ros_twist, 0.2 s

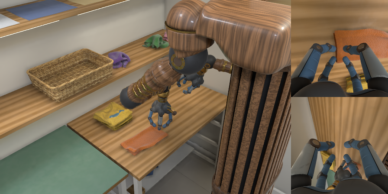R 516 -360 230, 57 0 -82, -58 71 -41, 49, tips 0 -35 179, 34 0 179, 0 34 179, -35 0 179. L 522 -114 51, 1 14 -99, -65 75 10, 40, tips 0 30 179, 29 0 179, 0 -30 179, -29 0 179. Base. Camera -407 936 1196, 59 -59 -55, -72 -69 -3

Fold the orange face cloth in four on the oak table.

right_twist: {linear: {x: 0.000, y: 0.000, z: 0.000}, angular: {x: 0.00, y: 0.00, z: 0.00}}
right_gripper: {position: 0.049}
right_thumb: {thumb_x: 0.000, thumb_y: 0.000, thumb_z: 0.000}
right_index: {index_x: 0.000, index_y: 0.000, index_z: 0.000}
right_middle: {middle_x: 0.000, middle_y: 0.000, middle_z: 0.000}
right_ring: {ring_x: 0.000, ring_y: 0.000, ring_z: 0.000}
left_twist: {linear: {x: 0.001, y: 0.000, z: -0.034}, angular: {x: 0.00, y: 0.00, z: 0.04}}
left_gripper: {position: 0.040}
left_thumb: {thumb_x: 0.000, thumb_y: 0.000, thumb_z: 0.000}
left_index: {index_x: 0.000, index_y: 0.000, index_z: 0.000}
left_middle: {middle_x: 0.000, middle_y: 0.000, middle_z: 0.000}
left_ring: {ring_x: 0.000, ring_y: 0.000, ring_z: 0.000}
cmd_vel: {linear: {x: 0.000, y: 0.000}, angular: {z: 0.00}}
